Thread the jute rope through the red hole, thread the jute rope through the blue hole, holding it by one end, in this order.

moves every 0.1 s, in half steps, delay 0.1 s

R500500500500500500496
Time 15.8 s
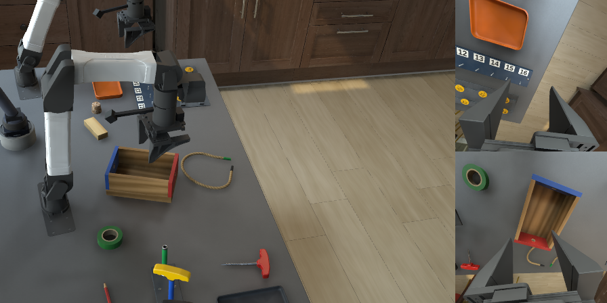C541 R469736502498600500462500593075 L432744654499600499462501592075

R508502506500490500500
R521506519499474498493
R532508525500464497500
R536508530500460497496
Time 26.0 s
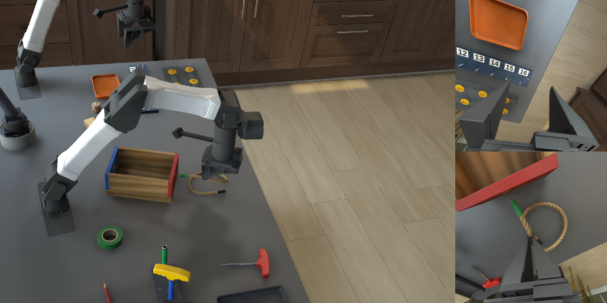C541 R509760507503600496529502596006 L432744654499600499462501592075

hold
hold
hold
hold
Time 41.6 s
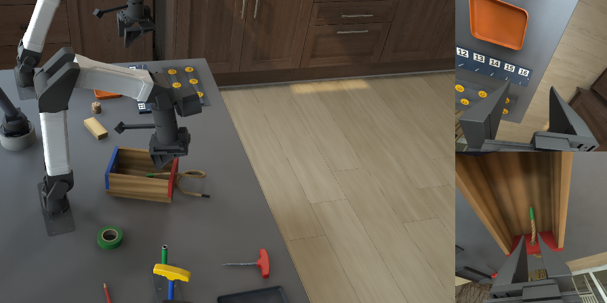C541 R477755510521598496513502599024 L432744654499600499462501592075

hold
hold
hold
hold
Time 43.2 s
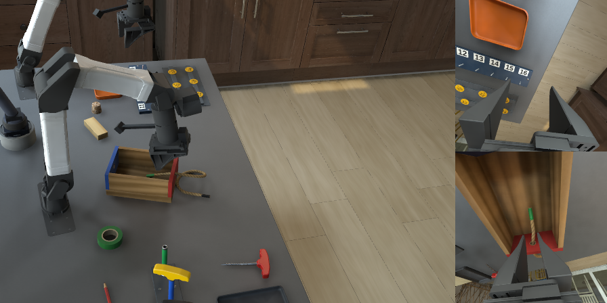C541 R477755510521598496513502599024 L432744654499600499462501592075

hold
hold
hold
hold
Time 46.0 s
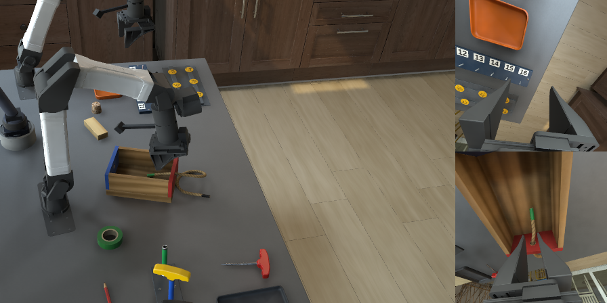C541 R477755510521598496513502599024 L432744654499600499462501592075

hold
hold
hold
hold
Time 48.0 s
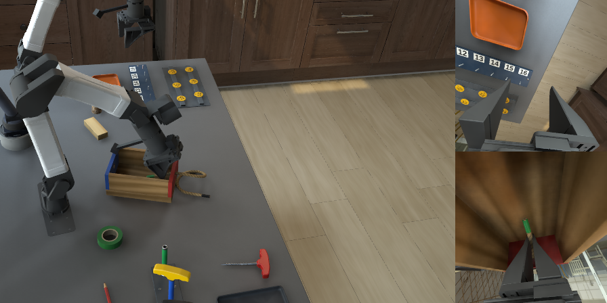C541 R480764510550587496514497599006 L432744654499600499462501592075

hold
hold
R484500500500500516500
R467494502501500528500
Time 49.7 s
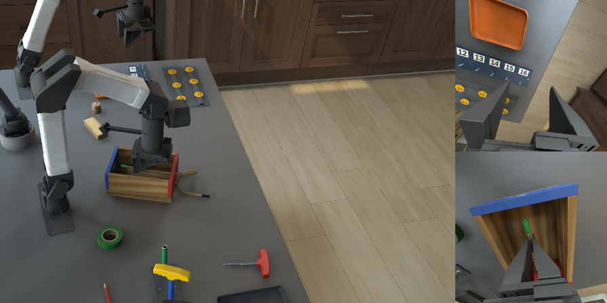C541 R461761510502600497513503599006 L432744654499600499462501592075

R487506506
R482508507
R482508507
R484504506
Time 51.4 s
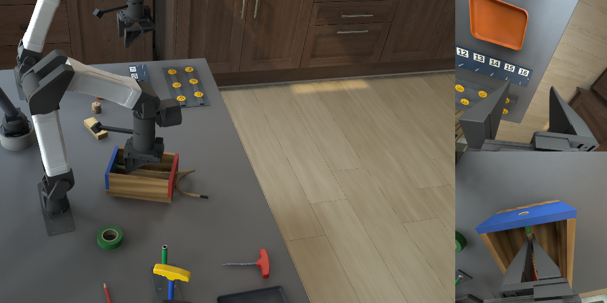C541 R455762511501600497513503599006 L432744654499600499462501592075

R474500501500502497500
R474498501500500494500
R477498501500500494500
R482500500
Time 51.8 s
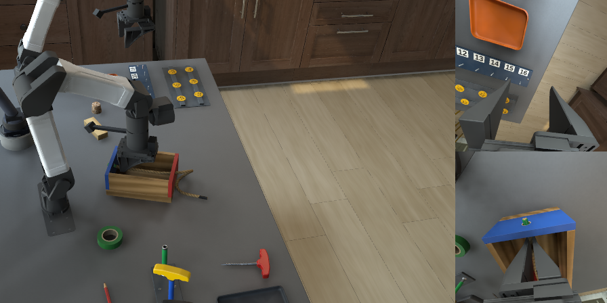C541 R451761512503600497514502599006 L432744654499600499462501592075

hold
hold
hold
hold
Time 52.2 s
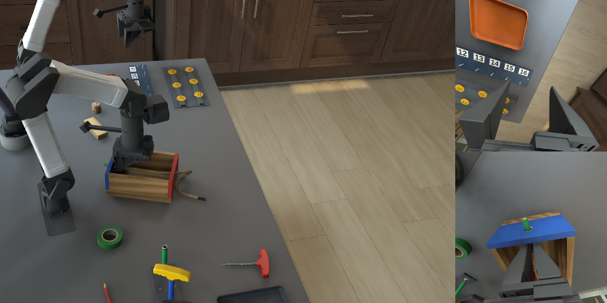C541 R449761512505600498514502599006 L432744654499600499462501592075

hold
hold
hold
hold
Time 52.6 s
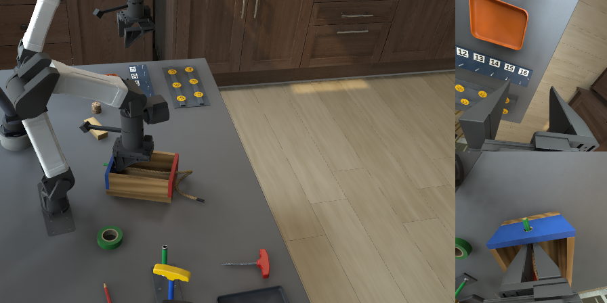C541 R449761512504600498514502599006 L432744654499600499462501592075

hold
hold
hold
hold
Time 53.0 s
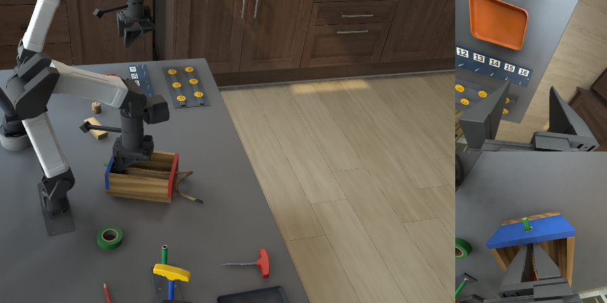C541 R449761512504600498514502599006 L432744654499600499462501592075

hold
hold
hold
hold
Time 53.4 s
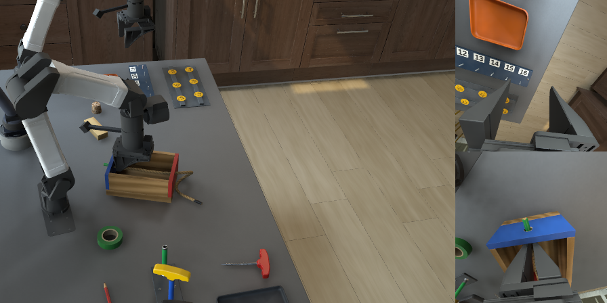C541 R449761512504600497514502599006 L432744654499600499462501592075

hold
hold
hold
hold
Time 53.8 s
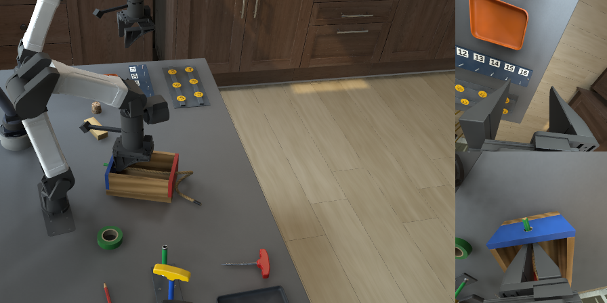C541 R449761512504600497514502599006 L432744654499600499462501592075

hold
R499500498500500497518
hold
hold
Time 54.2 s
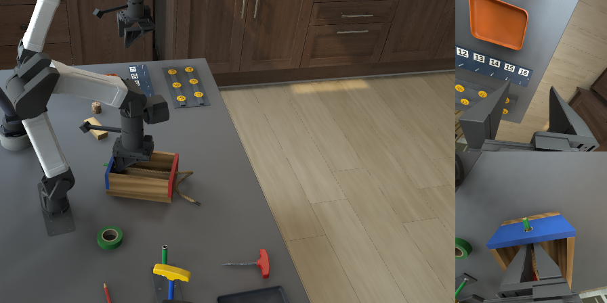C541 R449761512505600498514502599018 L432744654499600499462501592075

hold
hold
R516482497
R542456493
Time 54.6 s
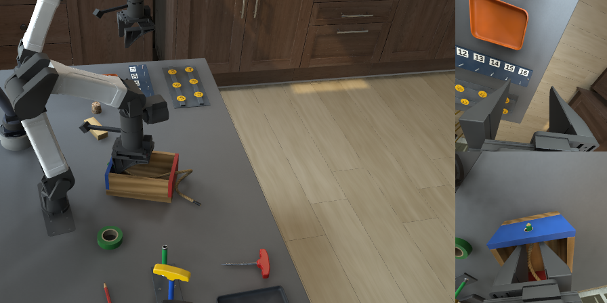C541 R449761512505600498514501599024 L432744654499600499462501592075

R573452493499500498500
R594474493497500497500
R573496493
R536500493
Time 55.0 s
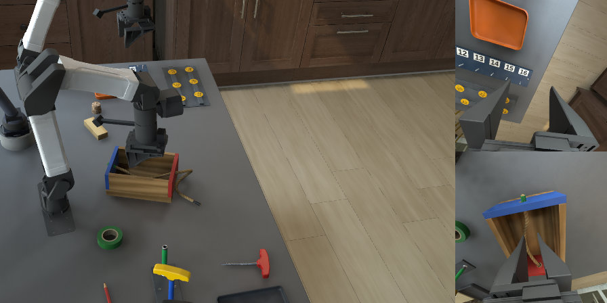C541 R461755511507600497514502599024 L432744654499600499462501592075

hold
hold
R486510493496512501500
R470522489491524505500
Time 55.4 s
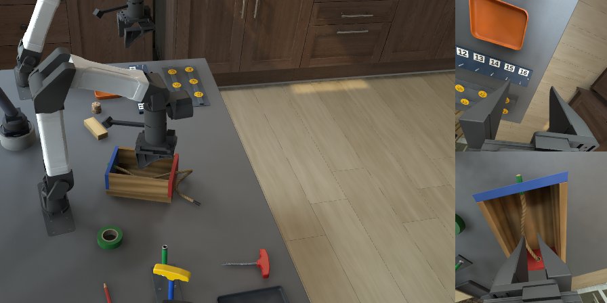C541 R465755510507600497514502599024 L432744654499600499462501592075

R463532484490528506500
R471532488491522505500
R482534494494514502500
R490532498497506503500
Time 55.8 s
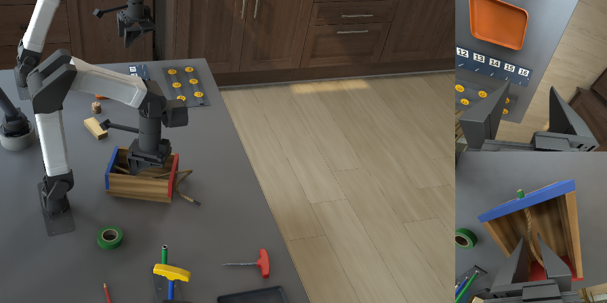C541 R460760508501600490529509595024 L432744654499600499462501592075

R496524498
hold
hold
R496506498498500501476
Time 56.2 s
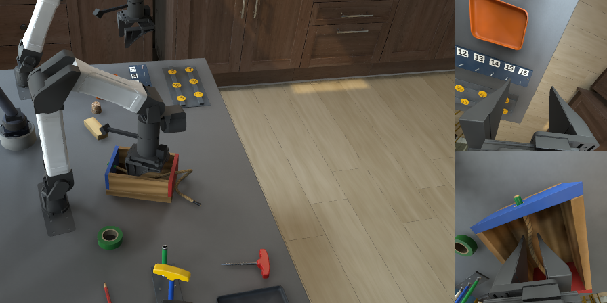C541 R459764508501599490531510594024 L432744654499600499462501592075

hold
hold
hold
hold
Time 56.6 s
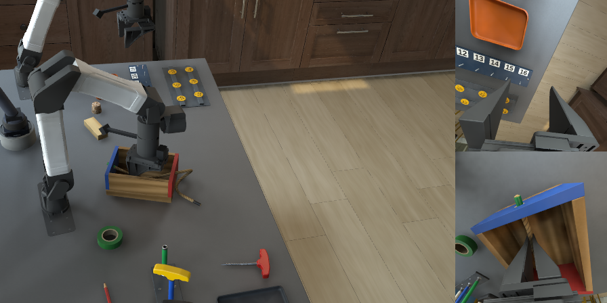C541 R459764508501599489531510594006 L432744654499600499462501592075

hold
R491498505502496499500
R484490509504492499500
R478486511505488496500
R475488511505488496500
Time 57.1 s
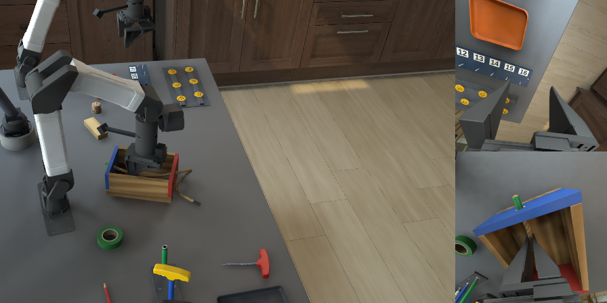C541 R457763509501600491529508595006 L432744654499600499462501592075

R469492510506490498500
R467494507506492500500
R467494507506492500500
R470496508503492500500
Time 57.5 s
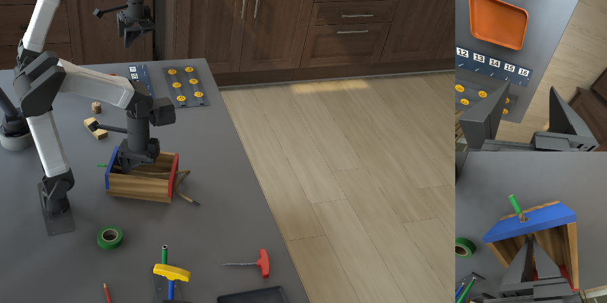C541 R452761511504600495523504597006 L432744654499600499462501592075

R477498504
R486498502501498502500
hold
hold
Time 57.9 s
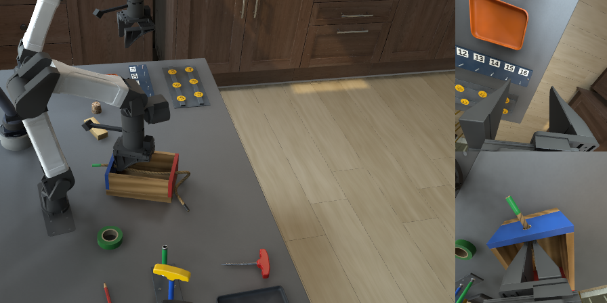C541 R450761512505600496520503598006 L432744654499600499462501592075

hold
hold
hold
hold
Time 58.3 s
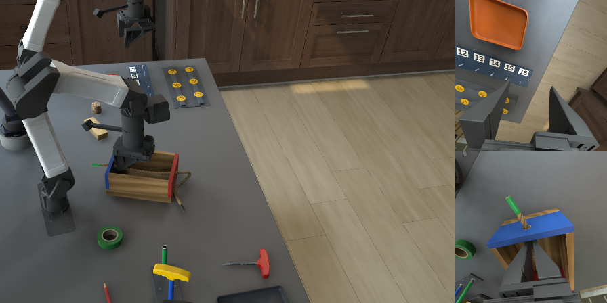C541 R450761512505600496520503598006 L432744654499600499462501592075

R493500498501500502514
hold
R493500501
hold
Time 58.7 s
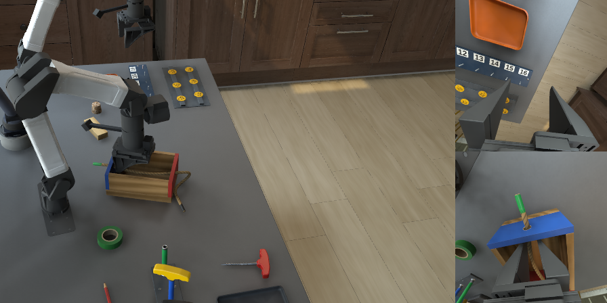C541 R450761512505600496520503598020 L432744654499600499462501592075

R497490500500500500500
R501460502502500499500
R504434505502500496504
R492428509503496495500
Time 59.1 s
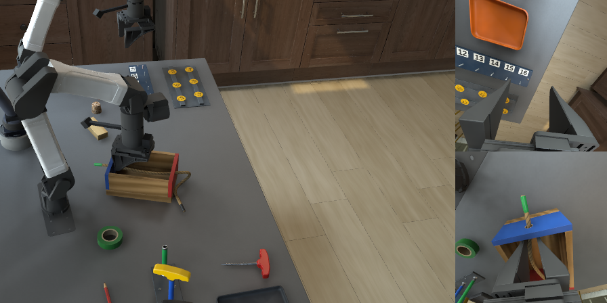C541 R449757511504600496520503598021 L432744654499600499462501592075

R470446508503494495500
R440474504502490496500
R429498503500490497500
R439522502500490497500
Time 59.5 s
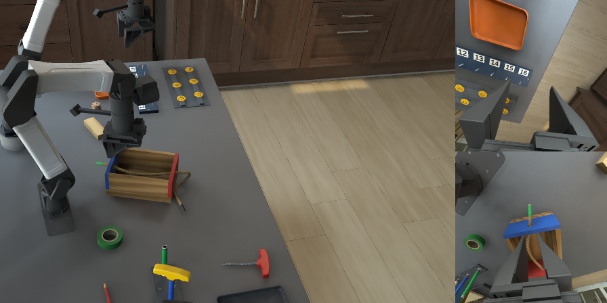C541 R442748513507600498515501599024 L432744654499600499462501592075

R460532500
R480524498
hold
hold
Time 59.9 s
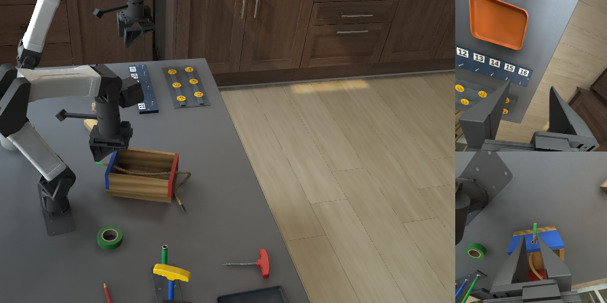C541 R435753513508600498512501599024 L432744654499600499462501592075

R497516505501502489500
R495528512502504480500
R496534511502504480500
R501532507500504484500
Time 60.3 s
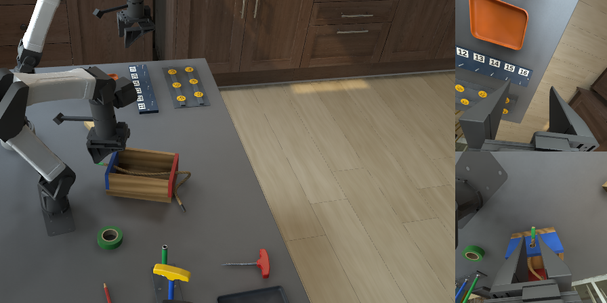C541 R434756515515599499513499599024 L432744654499600499462501592075

R504530502498502491500
R506528498497500497500
R507520496
hold
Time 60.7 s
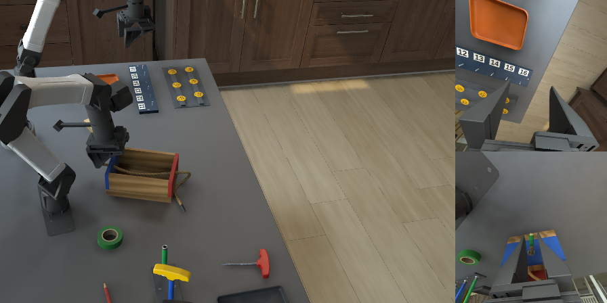C541 R435761515520598499514499599024 L432744654499600499462501592075

hold
R500504497498500501476
hold
hold
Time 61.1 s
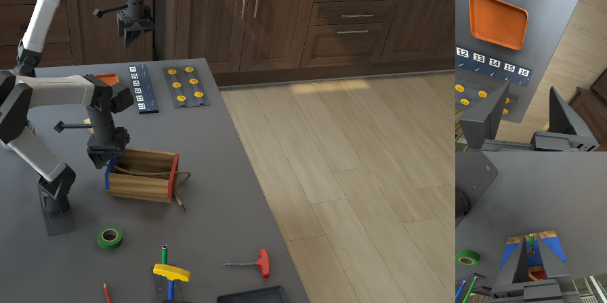C541 R435761515520598498514499599011 L432744654499600499462501592075

hold
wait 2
R478502508
R457502518
R449510523500498500500
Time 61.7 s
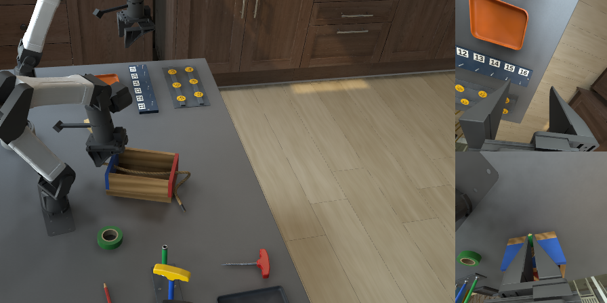C541 R433761516520598498514499599007 L432744654499600499462501592075

R453520525
R459528522500498500500
R463534518
R468538515
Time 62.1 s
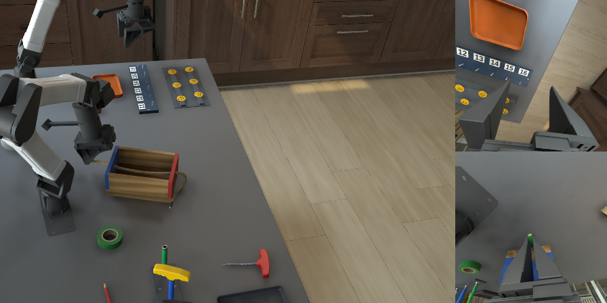C541 R424765521520598499513499599007 L432744654499600499462501592075

R472538511497498500500
R481526506
R493514501
hold
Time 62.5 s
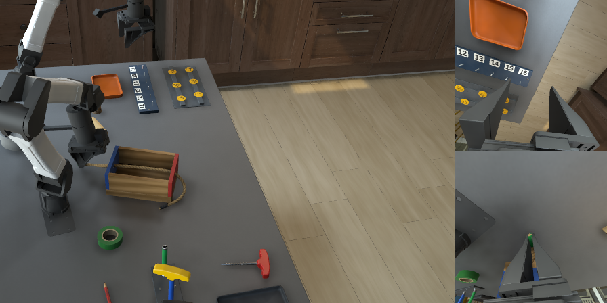C541 R419770523520598498513499599007 L432744654499600499462501592075

hold
R500504497500500500521
hold
hold
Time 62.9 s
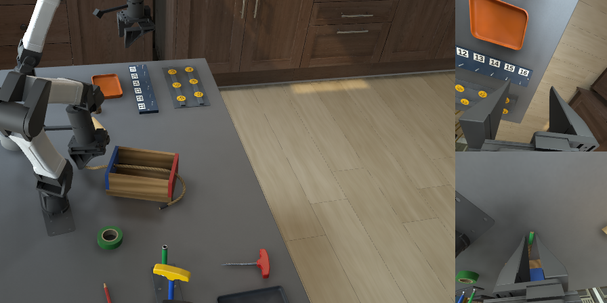C541 R419770523519598498513499599027 L432744654499600499462501592075

hold
R499498498
R498472501
R501438504503500497506
R502412509
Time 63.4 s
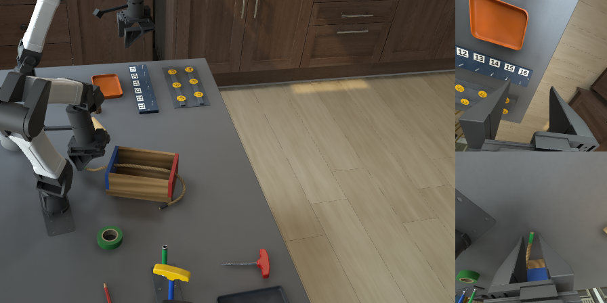C541 R419769523519598497512500599028 L432744654499600499462501592075

R501406507504500499512
R500408500
R499408498500500500505
R497408500504500499500
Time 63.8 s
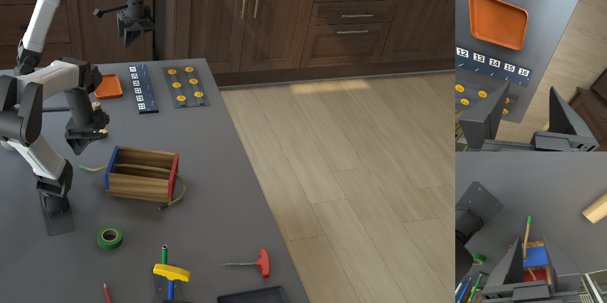C541 R420753524520598499512499599040 L432744654499600499462501592075

R498416501507500499500
R500444500
hold
hold
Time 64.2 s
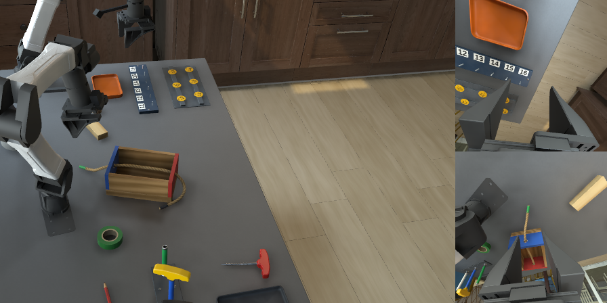C541 R420738524520598502512496599045 L432744654499600499462501592075

hold
hold
hold
hold
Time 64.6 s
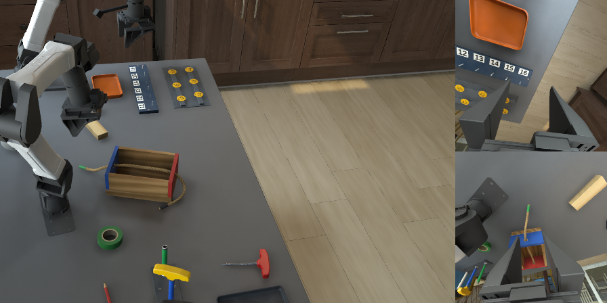C541 R420737524520598501512496599045 L432744654499600499462501592075

hold
hold
hold
hold
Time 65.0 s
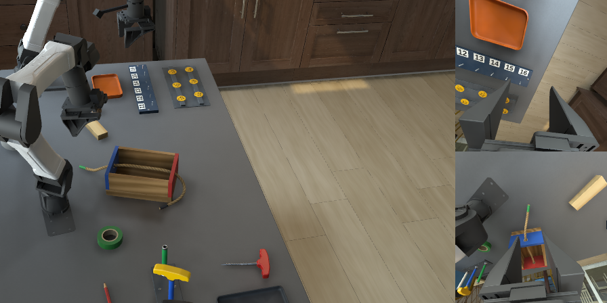C541 R420737524520598501512496599045 L432744654499600499462501592075

done
